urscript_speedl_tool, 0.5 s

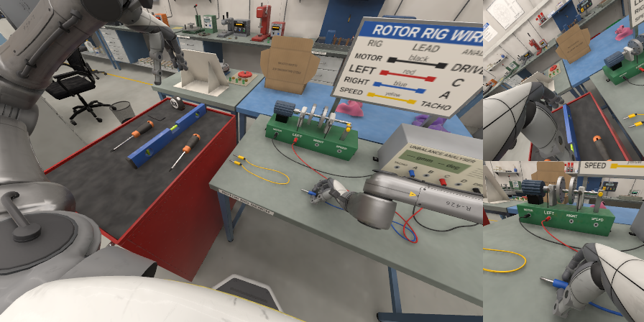R 282 561 332, -45 86 23, 46 0 89, 9, tips 17 33 122, 18 69 124, 7 47 80, -10 43 72. L -205 176 514, 0 100 0, -28 0 -96, 104, tips 9 10 133, 25 -112 135, 6 -113 135, -11 -113 131. Base. Camera 565, 0 74 67, 100 0 0

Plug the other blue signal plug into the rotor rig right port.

speedl(in_tool([-0.002, 0.000, 0.004, 0.00, 0.00, 0.00]), a=5) # right
rq_move(251) # right
set_thumb([-0.001, 0.009, 0.001]) # right
set_index([0.001, -0.012, -0.001]) # right
set_middle([0.000, 0.000, 0.000]) # right
set_ring([0.000, 0.000, 0.000]) # right
speedl(in_tool([0.000, 0.000, 0.000, 0.00, 0.00, 0.00]), a=5) # left
rq_move(0) # left
set_thumb([0.000, 0.000, 0.000]) # left
set_index([0.000, 0.000, 0.000]) # left
set_middle([0.000, 0.000, 0.000]) # left
set_ring([0.000, 0.000, 0.000]) # left
set_base([0.000, 0.000, 0.000])
